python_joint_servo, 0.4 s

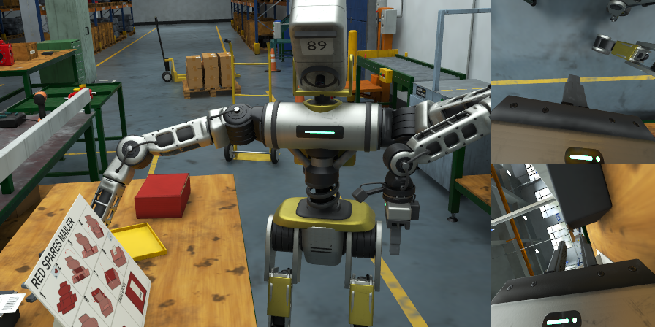R joints 57 73 -120 58 96 56 -68, 480 -632 875, 99 -13 -4, -3 10 -99, 26. L joints 129 48 -135 137 98 -63 169, 298 187 963, 0 0 -100, -100 -3 0, 0. Torso joints 425. Base. Camera 1388 122 1514, -92 -23 -31, -23 97 -3
right.servo_j([1.004, 1.271, -2.102, 1.007, 1.682, 0.979, -1.193])
right.gripper.move(0.026)
left.servo_j([2.251, 0.842, -2.353, 2.398, 1.709, -1.096, 2.952])
left.gripper.move(0.000)
torso.move(0.425)
base.move(0.000, 0.000, 0.000)

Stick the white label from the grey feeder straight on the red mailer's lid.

right.servo_j([1.000, 1.232, -2.091, 0.952, 1.684, 0.957, -1.172])
right.gripper.move(0.000)
left.servo_j([2.249, 0.837, -2.350, 2.394, 1.712, -1.096, 2.952])
